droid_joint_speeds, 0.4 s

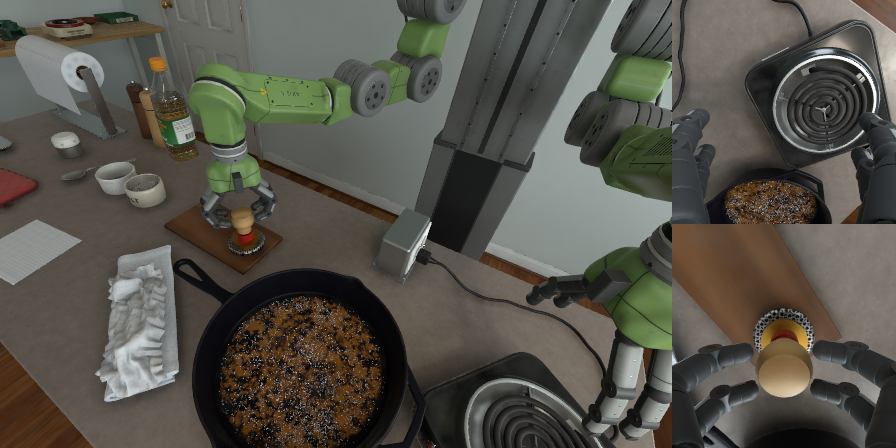R joints 19 2 76 26 132 131 -32, 540 -352 84, -1 0 -100, -83 56 0, 45, tips 18 -31 130, 18 31 131, -18 30 130, -18 -30 130. L joints 2 10 80 26 110 159 -44, 569 214 190, -1 0 -100, 89 46 0, 126, tips 18 74 147, 18 -74 147, -18 -74 147, -18 74 147. Torso joints 791. Base. Camera 871 50 523, -66 -36 -67, -52 85 6

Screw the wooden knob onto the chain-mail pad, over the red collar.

[0.01, -0.03, 0.23, -0.31, 0.14, -0.19, -2.10, 0.64, 0.000, 0.000, 0.000, 0.000, 0.000, 0.000, 0.000, 0.000, 0.000, 0.000, 0.000, 0.000, 0.00, 0.00, 0.01, -0.01, 0.00, 0.00, 0.00, 0.00, 0.000, 0.000, 0.000, 0.000, 0.000, 0.000, 0.000, 0.000, 0.000, 0.000, 0.000, 0.000, -0.002, 0.000, 0.000, 0.000]
